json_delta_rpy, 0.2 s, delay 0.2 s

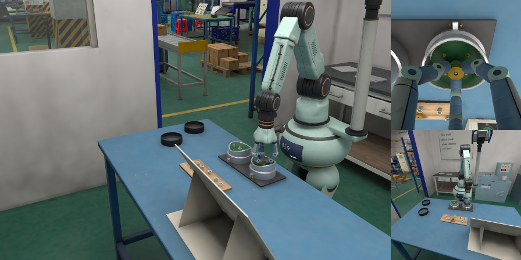R 353 118 75, 0 0 -100, 47 88 0, 18, tips 0 -17 146, 15 9 146, -15 9 146. Base. Camera 1201 1089 749, -44 -81 -39, -88 48 0

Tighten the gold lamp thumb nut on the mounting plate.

{"arm": {"position": {"x": 0.1, "y": -0.1, "z": -0.3}, "rotation": {"roll": 0.0, "pitch": 0.0, "yaw": -23.6}, "grip": 0.02}}
